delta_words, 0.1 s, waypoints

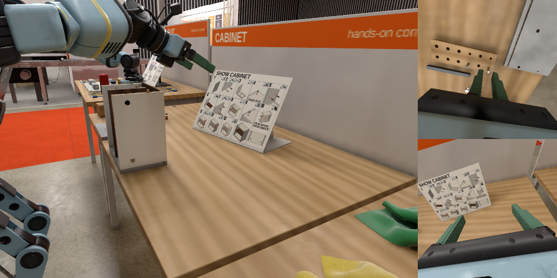R -28 56 763, 72 50 48, 55 0 -83, 104. L -373 286 1338, 2 100 0, -88 1 -47, 20. Base. Camera 1139, 0 33 94, 100 -1 0

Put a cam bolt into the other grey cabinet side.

R right 0 tipaway 0 L left 4 down 25 away 2 tipaway 0 B500500500
